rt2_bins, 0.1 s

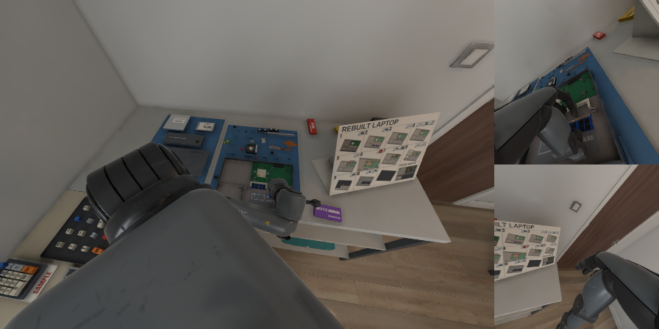R 582 -242 429, 0 0 -100, 100 0 0, 96, tips 17 -13 122, 29 106 123, 6 107 125, -18 107 121. L 390 178 31, 3 1 -100, -58 -81 -2, 13, tips 18 -25 106, 26 -65 106, 6 -44 72, -13 -40 64. Base. Head 48 55. Camera 99 53 661, 39 43 -82, 74 -68 0

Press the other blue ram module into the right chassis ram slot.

0 128 128 128 128 128 128 0 128 128 128 128 128 128 128 128 128 128 128 128 127 128 130 128 128 106 209 128 132 129 129 123 129 128 128 130 128 128 130 128 128 128 128 128
